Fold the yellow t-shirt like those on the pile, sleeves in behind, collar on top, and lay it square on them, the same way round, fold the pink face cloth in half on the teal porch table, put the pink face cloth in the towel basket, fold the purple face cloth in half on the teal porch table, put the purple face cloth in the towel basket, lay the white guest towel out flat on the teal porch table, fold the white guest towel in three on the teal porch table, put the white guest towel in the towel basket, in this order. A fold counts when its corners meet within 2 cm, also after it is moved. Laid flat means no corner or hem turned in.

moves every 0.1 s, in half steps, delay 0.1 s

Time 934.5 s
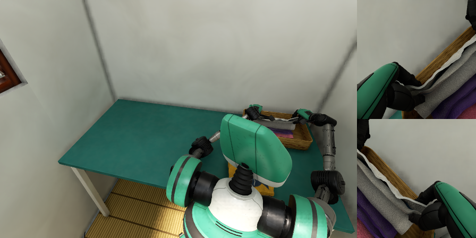C538 R681684466497592539492461592005t516536625i521556627m505555626r487548622l472549609e655672352 L627684479520592533453539421005t516466626i524446627m504447626r488454621l472451609e531683416

R497510486494500499500 L497508488496502504500
R495510486494500499500m500492496 L497508488496500504500
R495510486494500499500 L495510488496500504500
R497512484494500499500 L495510486496500502500
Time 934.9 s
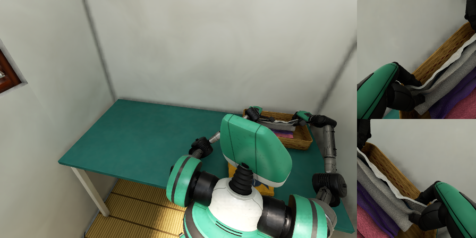C538 R681686464497593535492464593005t515535625i521556627m505555626r487548622l472549609e656674350 L626686477519593530452536420004t516466626i524446627m504447626r488454621l472451609e531684416

R497510484494500499500 L495510486496500502500
R495510484e512504483 L495508488496500504500
R495510486496502500500e512504483 L495508488
R497510486496502500500 L495508488496502502500
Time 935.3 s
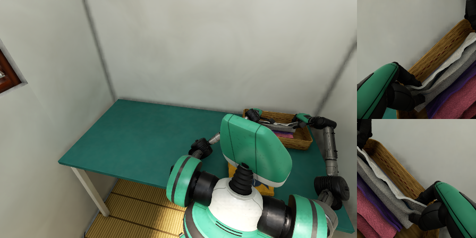C538 R680689461498595533492467594005t515535625i521556627m504555626r487548622l472549609e659675347 L626689474517595528451533419004t516466626i524446627m504447626r488454621l472451609e531685415

R497510486496500500500 L495510489
R497506490496500500500 L497508492498500502500
R497504492 L497506492
R499504494498500500500 L497504494498500502500
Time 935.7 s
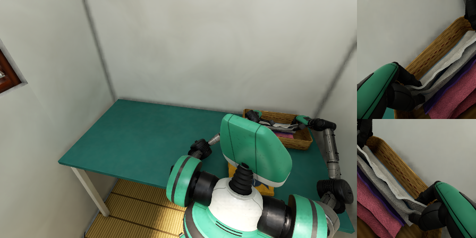C538 R679690458498595530493470595005t515535625i521556627m504555626r487548622l472549609e660677345 L625691472516595526450531419004t516466626i524446627m504447626r488454621l472451609e530687415

R500504496
hold
hold
hold
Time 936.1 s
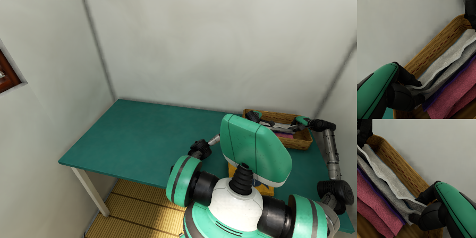C538 R679691458498596530492470595005t515535625i521556627m504555626r487548622l472549609e660677344 L625691471516595525450530419004t516466626i524446627m504447626r488454621l472451609e530687415

R500498496494500499500t502525490i499485494m500493496r500500499l500501500 L498498498496500504500t501473490i496515494m501507497r500500499
R501498492490500499500t501517494i500490496m500496497r500503500l500504500 L496498496491502505500t500481494i497509496m500504498r500497500l500497500
R501498492488500499500t500503498i500501498m500504499r500511500l500511500 L497498494491502507500t499495498i498495500m500495499r500489501l499491500
R501498492488500499500t499502500i500500499m500502500r500508500l500509500 L497498494491500507500t499495499i498499499m500498500r500491501
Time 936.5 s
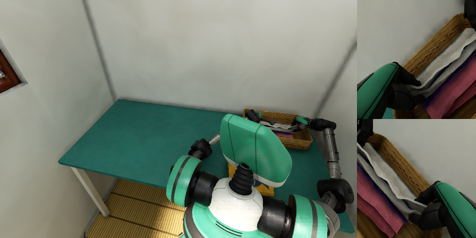C538 R679691457498597524492476597007t516535625i521558626m504556625r487551622l472553609e659675346 L624691470513597521449525418006t516466626i523444627m504445626r488450621l472447609e531686415

R501498492488500499500t499496500i500505499m500507500r501508499l500510500 L497496494489500507500t499501498i498494498m500493499r500490500l500491500
R499498494488500499500t499498500i500502499m500503500r500505500l500505500 L497496494489500505500t499499499i498500498m500499499r500496500l501496500
R499496494490502499500t499493499i500507499m500507500r500509500l500508500 L497498494489500505500t498504499i498494498m500493499r500493500l500493500
R499496494490500499500t499499499i500501500m500501500r500503500l500502500 L497498494491500507500t499503499i499497498m500496499r500497500l500496500
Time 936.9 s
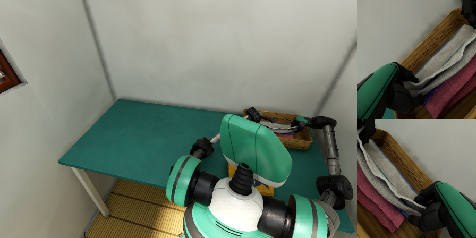C538 R679691455499599516493484598016t515532625i521563625m504562625r487561622l472564609e659672348 L623691469509599513448516416013t515467624i520439625m504439625r488440621l472439609e533683415

R499496494488500499500t500495500i500505500m500505500r500506500l500506500 L497496494491500507500t499509499i500491499m501491500r500492500l500492500
R499498494488500499500t500498500i500501500m500502500r500503500l500503500 L499496494491500505500t499506499i501497501m500498500r500496500l501496500
R499498494488500499500t500493500i500506500m500507500r500508500l500508500 L497498494489500505500t500508500i501494501m500495500r500492500l500492500
R499496492490500499500t500498500i500501500m500502500r500502500l500502500 L497498494489500507500t501504501i501496501l500494500
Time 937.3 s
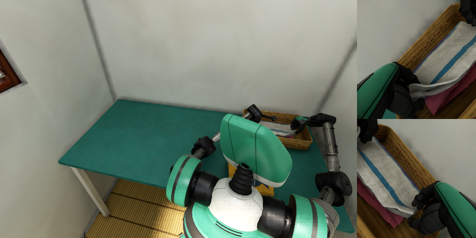C538 R679691453500600507492493599025t515527624i521567625m504567626r487567621l472570609e657669350 L623691467504600506447508415027t514475623i521432625m504432625r488433622l473431609e535681415

R499496492490500499500t500494500i500506500m500506500r500506500l500506500 L497496494491500507500t501505501i500495500m500494500r500493500l500493500
R499496494490500501500t500498500i500502500m500501500r500502500l500501500 L499496492491502505500r500496500
R499498494492500501500t500493500i500507500m500506500r500507500l500506500 L497496494494500503500t500504500i500496500m500495500r500495500l500496500
R501498494t500498500i500502500m500501500r500501500l500501500 L496498496t500502500m500498500r500498500
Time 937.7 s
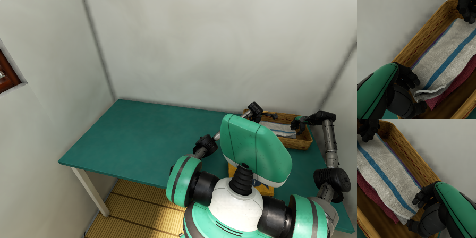C538 R679691451499600500492500600037t515521624i521573625m504573626r487574622l472575609e656666352 L622690465500600500447500415040t515480624i521426625m504425625r488425622l472423609e537678415

R501498494t500493500i500506500m500506500r500506500l500506500 L496500496t500505500i500495500m500496500r500496500l500496500
R501498494t500498500i500501500m500502500r500501500l501502500 L496500496t500503500i500497500m500498500r500498500
R501500494t500494500i500506500m500507500r500506500l501507500 L496498496t500505500i500495500m500495500r500495500l500495500
R501500494t501499500i500501500m500502500r500501500l500502500 L497498494t500502500i500498500m500498500r500498500l500498500
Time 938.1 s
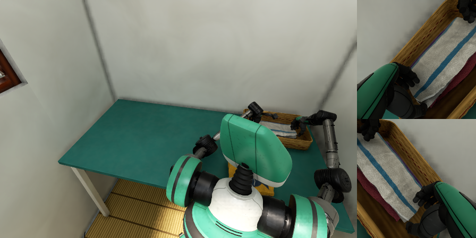C538 R679691450500600500492500600047t514516624i521578625m504578626r487578622l473581610e657667351 L621690465500600500447500415049t515485624i521421625m504421625r488421622l472418609e537679415

R499498494t501494500i500506500m500506500r500507500l500506500 L497500494t500505500i500495500m500495500r500495500l500495500
R499498494t500498500i500502500m500501500r500502500l500501500 L496500496t500502500i500498500m500498500r500498500l500498500
R499500494t500493500i500507500m500506500r500507500l500506500 L496500496t500506500i500495500m500494500r500494500l501497500
R501500494r500504500 L499498494r500496500l500497500
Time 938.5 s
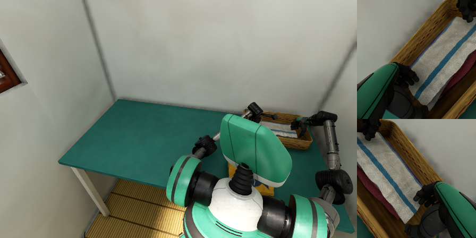C538 R679691449500600500492500600054t515512625i521581625m504581626r487582622l472585610e657668350 L621691464500600500447500415055t515488624i521418625m504418625r488417622l472415610e536680415

L498498496
hold
Rl500502499
L500500500
hold
Rl499502499
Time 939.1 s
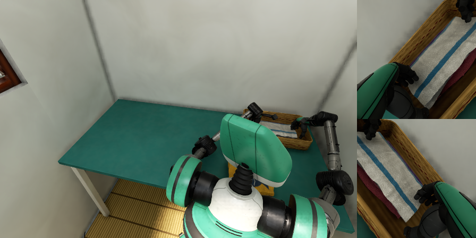C538 R679691449499600500492500600062t515508624i521585625m504585626r487585622l473586610e658668350 L621691463500600500447500415062t515492624i521415625m504414625r488414622l472412609e536680415

Rl499502499
hold
Rl500502499
R500492500l499503499 L500492500
R500486500 L500486500
R500476500l499504499 L500478500
R500470502t500497500i500503500m500503500r500503500l499506498 L500470502t500502500i500497500m500498500r500497500l500498499
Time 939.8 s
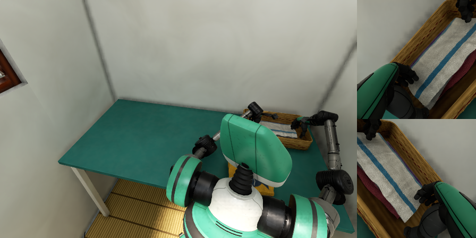C538 R679689449499600500492500600062t515508624i521585625m504585626r487585622l473585610e657666350 L621689463500600500447500415062t515492624i521415625m504414625r488414622l472412609e537678415

R498462502t500494500i500506500m500506500r500506500l500507498 L500462502t500506500i500494500m500494500r500494500l500495499
R498460500504500498500r500506500l500506498 L498458500504500498500l501496499
R496456498508500499500 L496456498506500497500
R494456497510500501500t500498500i500502500m500503500r500503500l500504499 L492456497509500495500i500498500r500498500l500498499
